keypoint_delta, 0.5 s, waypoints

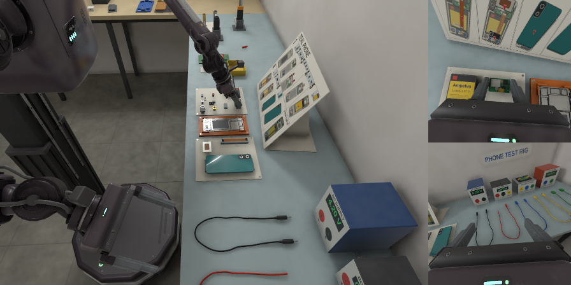R -100 458 196, 88 46 -10, -15 7 -99, 110. L 107 657 874, 52 85 3, 6 0 -100, 47. Base. Camera 681, 0 73 69, 100 0 0

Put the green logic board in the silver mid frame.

R500500500500500500500500500 L497480481499500503500500494
